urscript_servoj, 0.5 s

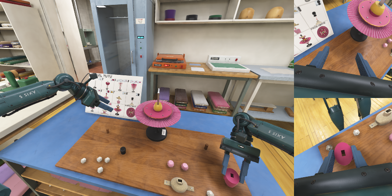R joints 78 30 -94 61 -62 109 -133, 438 -201 71, -69 17 -70, 24 97 0, 43. L joints 83 79 -80 96 -67 55 -34, 525 360 213, 50 -49 -71, -70 -72 0, 70. Torso joints 392. Base. Camera 116 27 527, 83 27 -49, 30 -95 0
servoj([1.3652, 0.5323, -1.6409, 1.0580, -1.0813, 1.8987, -2.3265]) # right
rq_move(155) # right
servoj([1.4569, 1.3799, -1.3981, 1.6733, -1.1706, 0.9544, -0.6011]) # left
rq_move(94) # left
set_torso([0.392])
set_base([0.000, 0.000, 0.0000])

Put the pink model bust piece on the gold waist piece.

servoj([1.4174, 0.6037, -1.5481, 1.1834, -0.9370, 1.7746, -1.9326]) # right
rq_move(175) # right
